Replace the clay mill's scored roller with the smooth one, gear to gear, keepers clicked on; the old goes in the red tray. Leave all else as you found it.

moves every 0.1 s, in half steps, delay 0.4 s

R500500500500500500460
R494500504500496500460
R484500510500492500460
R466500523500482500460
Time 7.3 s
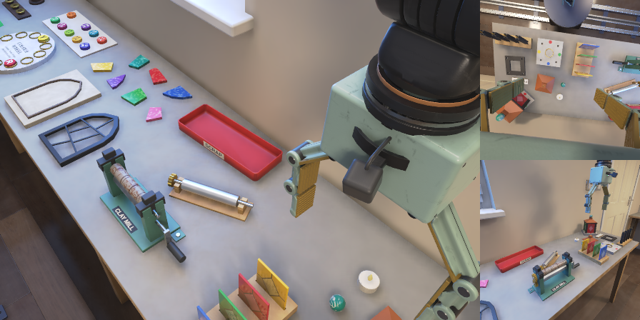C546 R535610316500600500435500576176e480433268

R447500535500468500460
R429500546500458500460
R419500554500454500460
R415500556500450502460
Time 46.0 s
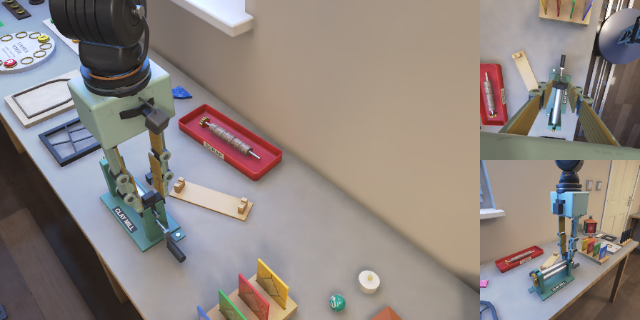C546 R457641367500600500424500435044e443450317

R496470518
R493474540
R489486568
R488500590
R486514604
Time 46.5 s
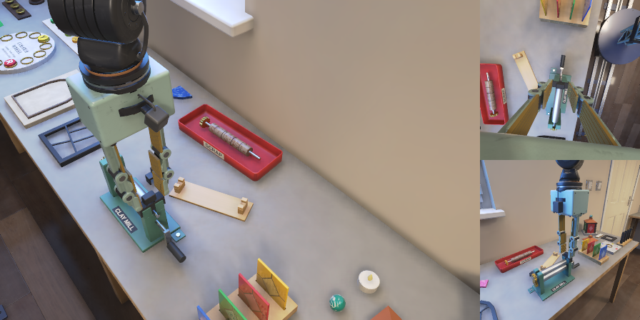C546 R457638368500600500424500435044e442448315

R484526604
R486542598
R488560586
R491572562
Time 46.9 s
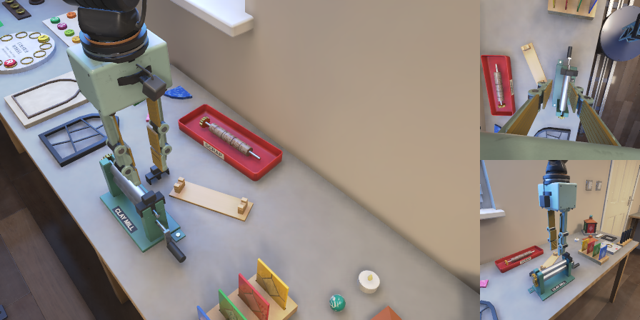C546 R455635383500600499424500435044e439454322

R495574538
R498558518
R500536506
R500516498
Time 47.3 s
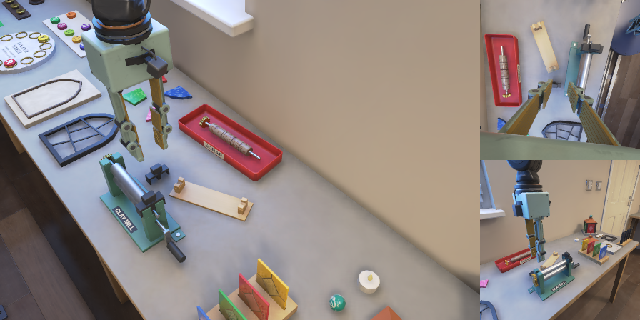C546 R452645403500600497424499435044e438469336

hold
hold
hold
hold
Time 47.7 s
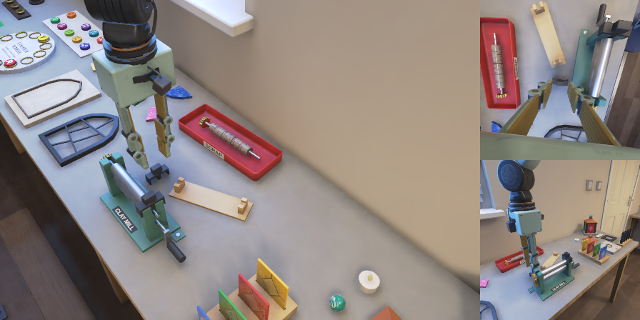C546 R451656407500600499424499435044e439475340

R500508500
R500516500
R500528502
R500534502
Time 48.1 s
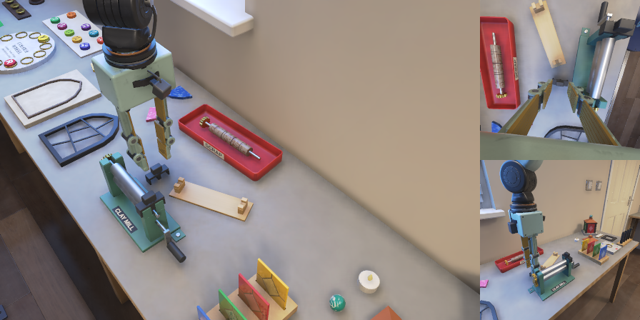C546 R451656407500600500424500435044e439475340

R500530500
R500520498
R500508500
hold
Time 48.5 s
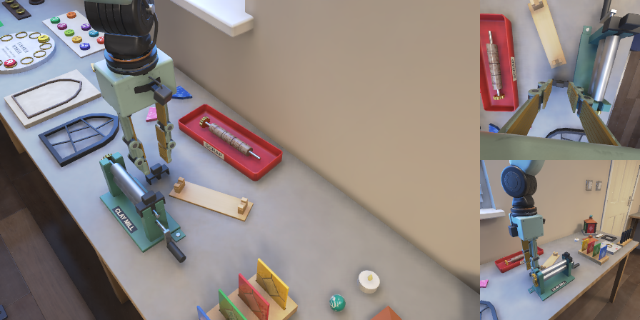C546 R451661407500600500424500435044e439479343

R500500500
R500500498500500500460
R500500500500500500460
R500500500500500500460
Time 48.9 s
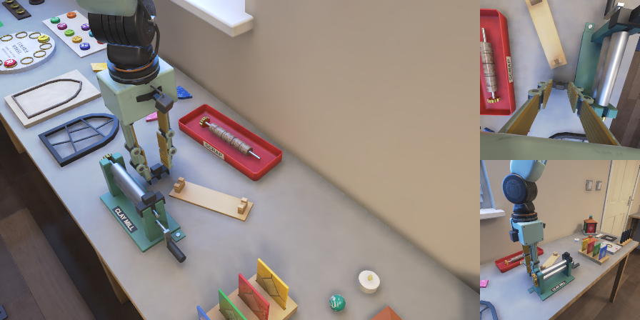C546 R451664407500600500424500435044e439480344

R500500500500500500460
hold
hold
hold
hold
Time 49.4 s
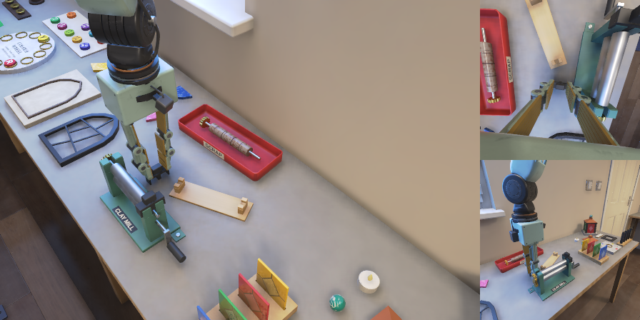C546 R451664407500600500424500435024e439480344

R500488500
R500474500
R498446500
R496426498
R488406492
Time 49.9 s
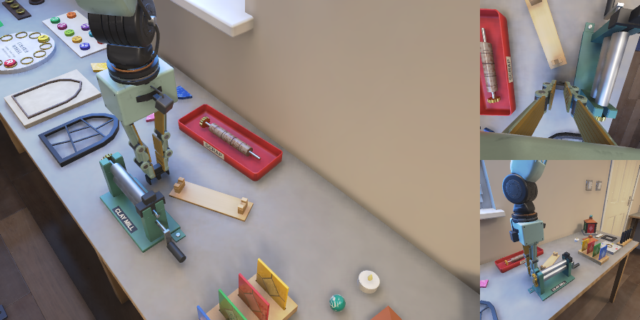C546 R451664407500600500424500435023e439480343

R478402486
R459408475
R443424467
R433454461
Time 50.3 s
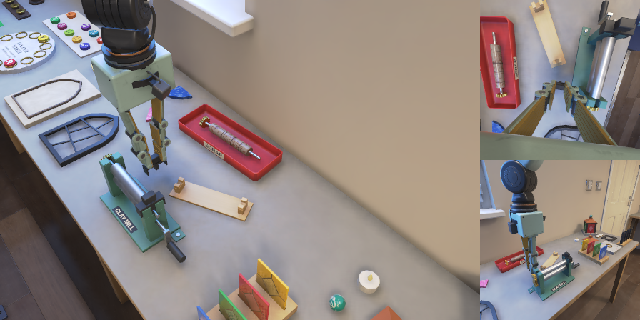C546 R451651406500600501424501435023e437469336

R435486461
R453510473
R476518485
R492514496
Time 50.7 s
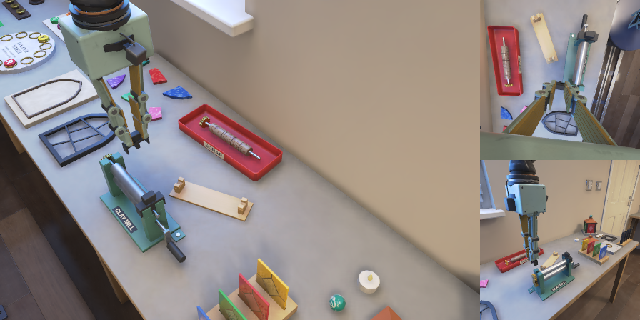C546 R441633401501600501424502435023e429456325

hold
R500500500
hold
hold
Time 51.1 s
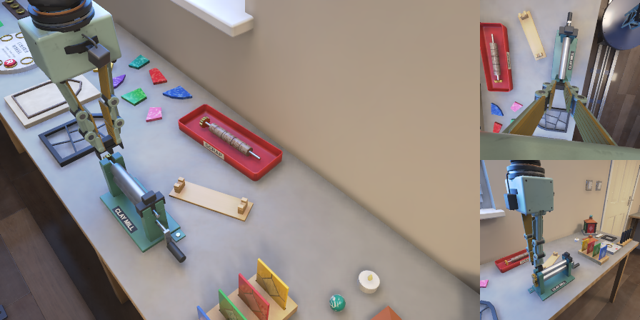C546 R433634395501600500424501435023e425455325

hold
R500506500
R500516500
R500524500
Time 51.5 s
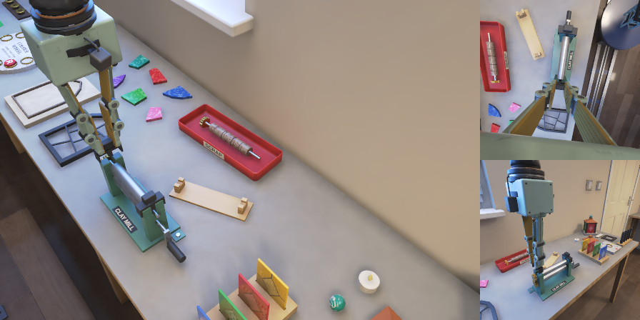C546 R433635395500600500424500435023e426456325

R500526500
R500528498
R500526498
R500522500
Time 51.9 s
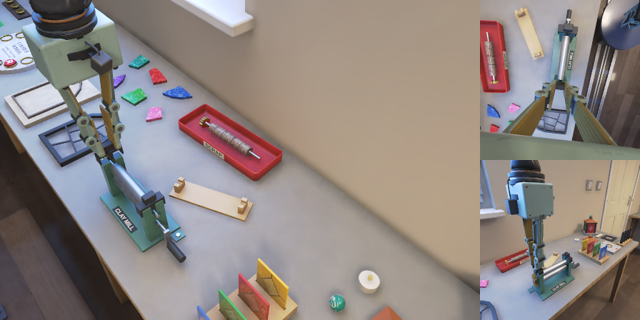C546 R433638396500600500424500435023e426457327

R500526500
R502528500
hold
hold
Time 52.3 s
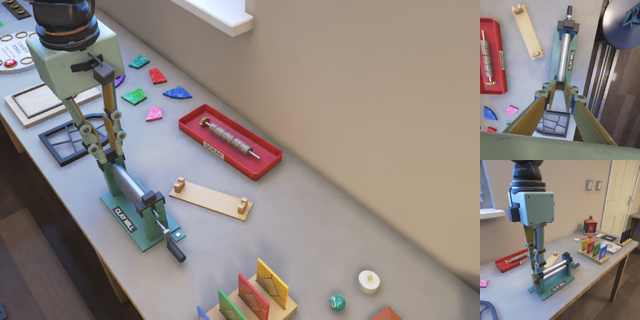C546 R433641395500600500424500435023e426459329

R500520500
R500512500
R500504500
R502496500
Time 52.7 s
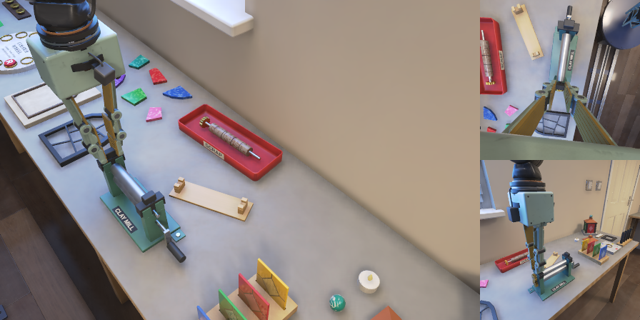C546 R433641395500600500424500435023e426459329

hold
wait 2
R500500500500500500521
hold
hold
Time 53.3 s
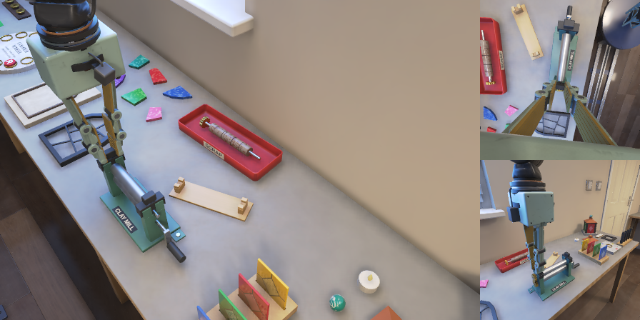C546 R433641395500600500424500435023e426459329

hold
hold
hold
hold
hold
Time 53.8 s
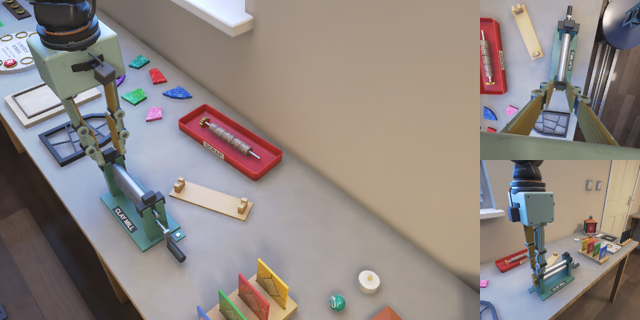C546 R433641395500600500424500435044e426459329

R500490500
R500476500
R500452500
R500436500
R500428500
R500430500
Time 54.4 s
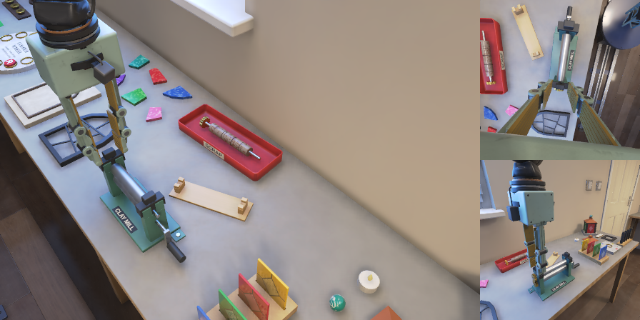C546 R433638395500600500424500435044e426458327

R500448502
R500468500
R500488500
hold
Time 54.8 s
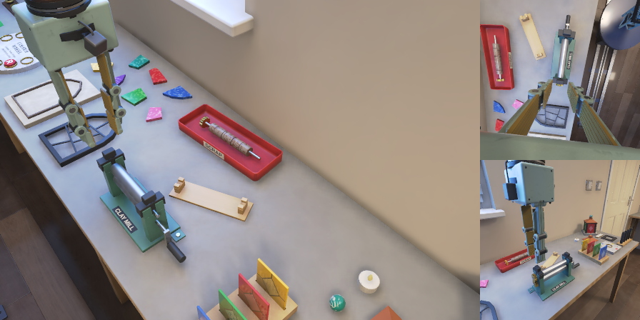C546 R433624395500600501424500435044e425449319

hold
hold
hold
hold
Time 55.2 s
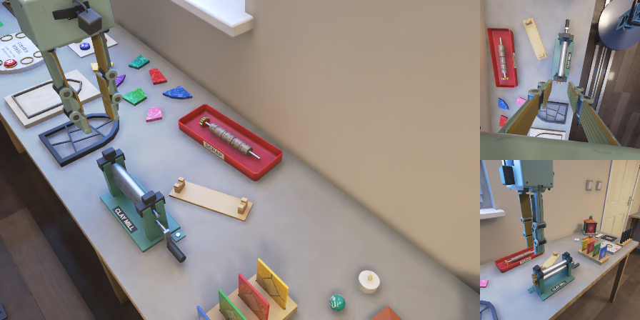C546 R433619395500600500424500435044e425447317

hold
hold
hold
hold
